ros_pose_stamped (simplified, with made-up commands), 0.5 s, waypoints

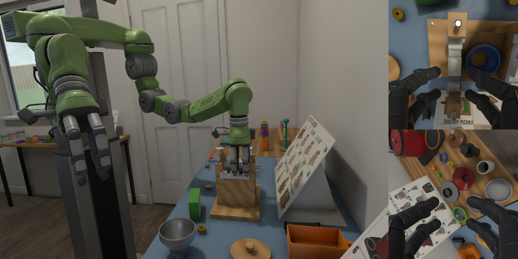R 509 -431 324, 52 -27 -81, -71 39 -59, 38, tips 18 -27 147, 18 27 146, -18 27 146, -18 -27 146. L 597 51 153, 1 0 -100, -25 97 0, 35, tips 18 26 146, 18 -25 146, -18 -26 147, -18 26 146. Base. Camera 862 -671 466, -50 84 -21, 86 50 -8
right_pose: {position: {x: 0.5095, y: -0.4306, z: 0.3244}, orientation: {x: -0.487, y: 0.817, z: -0.263, w: 0.160}}
right_gripper: {position: 0.0381}
right_thumb: {thumb_x: 0.0184, thumb_y: -0.0271, thumb_z: 0.1469}
right_index: {index_x: 0.0184, index_y: 0.0270, index_z: 0.1464}
right_middle: {middle_x: -0.0184, middle_y: 0.0270, middle_z: 0.1464}
right_ring: {ring_x: -0.0184, ring_y: -0.0270, ring_z: 0.1464}
left_pose: {position: {x: 0.5969, y: 0.0507, z: 0.1530}, orientation: {x: -0.126, y: 0.992, z: -0.001, w: 0.005}}
left_gripper: {position: 0.0352}
left_thumb: {thumb_x: 0.0180, thumb_y: 0.0257, thumb_z: 0.1461}
left_index: {index_x: 0.0184, index_y: -0.0255, index_z: 0.1465}
left_middle: {middle_x: -0.0184, middle_y: -0.0258, middle_z: 0.1469}
left_ring: {ring_x: -0.0184, ring_y: 0.0258, ring_z: 0.1463}
base: {forward: 0.0000, left: 0.0000, turn_left: 0.000}

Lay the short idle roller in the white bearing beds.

right_pose: {position: {x: 0.5093, y: -0.4297, z: 0.3249}, orientation: {x: -0.487, y: 0.817, z: -0.263, w: 0.161}}
right_gripper: {position: 0.0388}
right_index: {index_x: 0.0184, index_y: 0.0273, index_z: 0.1464}
right_middle: {middle_x: -0.0184, middle_y: 0.0273, middle_z: 0.1464}
right_ring: {ring_x: -0.0184, ring_y: -0.0273, ring_z: 0.1464}
left_pose: {position: {x: 0.5969, y: 0.0502, z: 0.1842}, orientation: {x: -0.126, y: 0.992, z: 0.003, w: 0.001}}
left_gripper: {position: 0.0357}
left_thumb: {thumb_x: 0.0189, thumb_y: 0.0251, thumb_z: 0.1461}
left_index: {index_x: 0.0184, index_y: -0.0258, index_z: 0.1466}
left_middle: {middle_x: -0.0184, middle_y: -0.0257, middle_z: 0.1470}
left_ring: {ring_x: -0.0184, ring_y: 0.0263, ring_z: 0.1462}
base: {forward: -0.0003, left: -0.0003, turn_left: 0.000}
